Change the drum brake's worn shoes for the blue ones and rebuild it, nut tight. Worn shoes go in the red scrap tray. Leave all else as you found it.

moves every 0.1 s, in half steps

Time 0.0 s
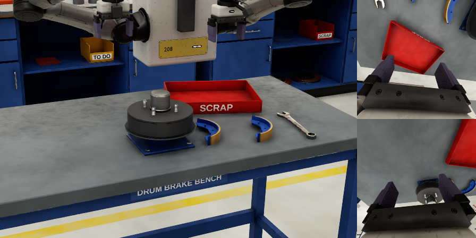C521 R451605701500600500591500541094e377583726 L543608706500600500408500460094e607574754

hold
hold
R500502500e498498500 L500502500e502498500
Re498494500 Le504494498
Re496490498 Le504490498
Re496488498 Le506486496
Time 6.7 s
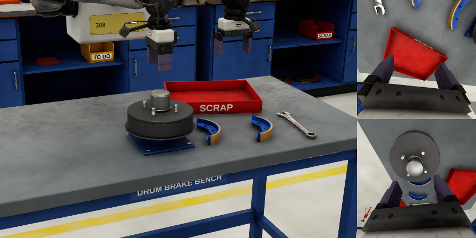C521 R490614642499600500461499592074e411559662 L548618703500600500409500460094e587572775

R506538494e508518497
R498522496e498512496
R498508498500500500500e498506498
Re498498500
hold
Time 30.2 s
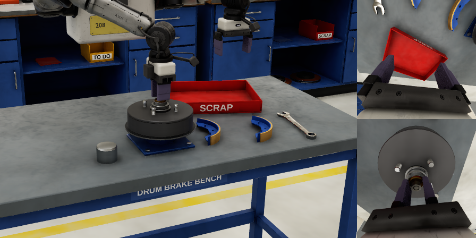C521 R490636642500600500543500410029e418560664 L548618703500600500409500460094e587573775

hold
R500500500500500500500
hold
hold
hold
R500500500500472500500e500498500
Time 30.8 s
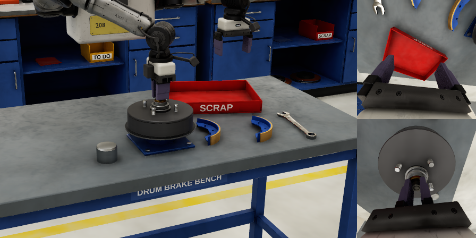C521 R490636642500600500545500410018e418560664 L548618703500600500409500460094e587573775

R500500500500440500500
R500500500500412500500
R500500500500394500500e489518493
R500500500500384500500
R500500500500380500500e491520493
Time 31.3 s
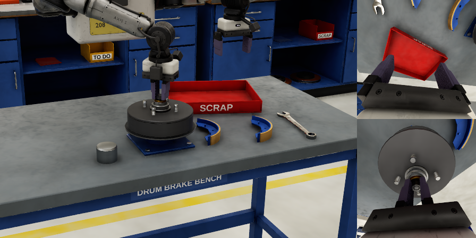C521 R490636642500600500598500479018e416563663 L548618703500600500409500460094e587572775

R500500498500380500500
R502500498500380500500e494518494
R502500498500380500500
R502500498500378500500e494512496
R502500500502380500500
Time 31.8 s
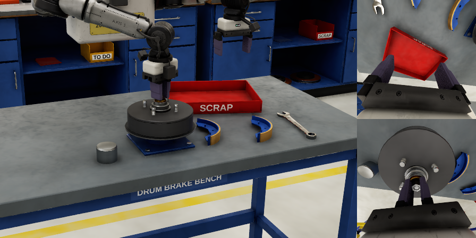C521 R490636642500600500563500578018e414568661 L548618703500600500409500460094e587572775

R502500500502380500500
R502500500500380500500e498516496
R502500500500380498500
R502500500500380500500e498510498
R502500500500380500500
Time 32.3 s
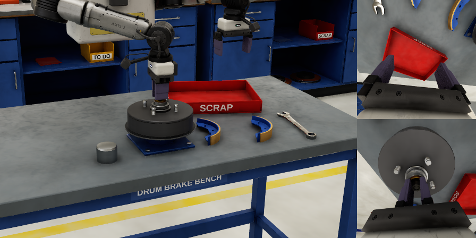C521 R490636642500600500470500595018e413572660 L548618703500600500409500460094e587572775

R502500500502380500500e498512498
R502500500502380500500
R502500500500378500500e498510498
R502500502500378500500
R502500502502380500500e498506500
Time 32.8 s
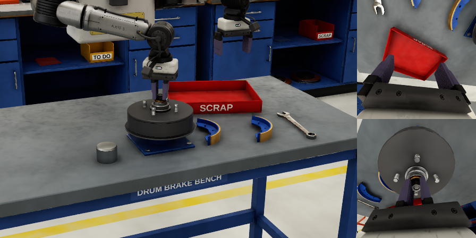C521 R490636641500600500400500505018e412575659 L548618703500600500409500460094e587572775

R502500502502380500500
R500500502500384500500
R500500502500392500500e498508498
R500500502502414500500
R500500500502440500500
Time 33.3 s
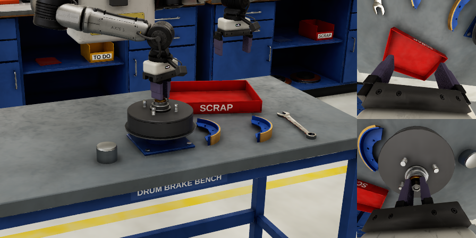C521 R490636641500600500436500423018e412577659 L548618703500600500409500460094e587572775

R500500500500468500500
R500500500500488500500
hold
hold
R500500500500500500511
hold
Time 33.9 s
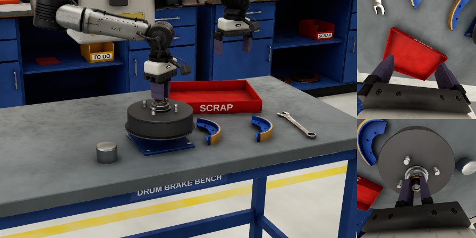C521 R490636641500600500444500417018e412578659 L548618703500600500409500460094e587573775

hold
hold
R500500500500506500500
R500500500500530500500e502490502
R500500500500558500500
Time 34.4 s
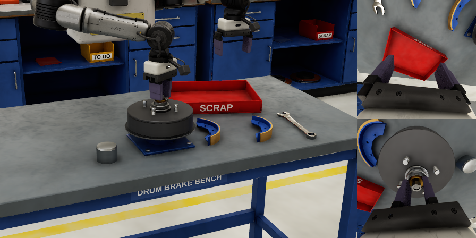C521 R490636642500600500440500420029e412577659 L548618703500600500409500460094e587573775

R500500500500586500500
R500500500500606500500e504494500
R500500500500616500500
R502500500500620500500e502490502
R500502500500620500500
